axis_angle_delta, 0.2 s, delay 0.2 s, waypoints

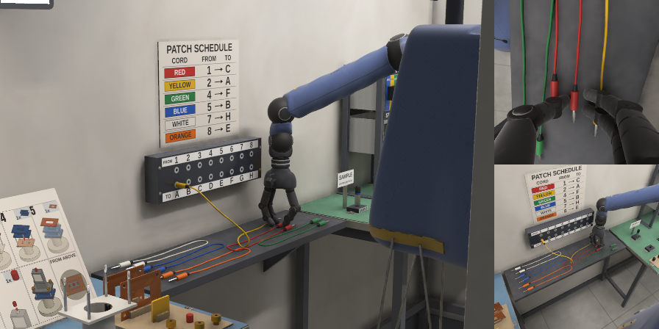R 771 -373 842, 0 0 -100, 100 7 0, 21, tips 0 -23 176, 15 21 178, -15 21 178. Base. Camera -635 1636 1481, 60 -78 -18, -79 -61 0

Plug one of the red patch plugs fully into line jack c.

position: -0.1 0.0 -0.2; rotation: -0.25 -0.96 0.12 0.8; gripper: 1.3; thumb: 0.0 0.4 0.0; index: 0.0 -0.5 0.0; middle: 0.0 -0.4 0.0
base: 0.0 0.1 0.0
